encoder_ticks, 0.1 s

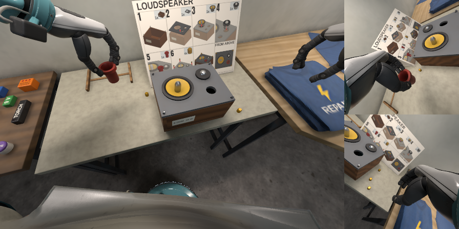R joints 123 81 -83 122 91 -74 24, 484 -321 211, 0 0 -100, 94 34 0, 35, tips 15 22 124, 21 71 125, 4 72 126. L joints 101 62 -58 131 82 -86 43, 469 204 206, 0 0 -100, -91 42 0, 38, tips 15 -19 124, 21 -72 125, 4 -73 125. Torso joints 169. Base. Camera 199 5 424, 51 4 -86, 8 -100 0
3443,2970,1100,3441,3083,1202,2318,35,15,22,124,21,71,125,4,72,126,3192,2754,1390,3539,2978,1074,2533,38,15,-19,124,21,-72,125,4,-73,125,169,0,0,2048

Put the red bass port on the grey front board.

3443,2970,1099,3441,3083,1204,2317,35,15,21,124,21,72,125,4,71,126,3244,2633,1362,3538,2958,1021,2643,23,16,-39,120,20,-60,122,4,-66,123,169,0,0,2048
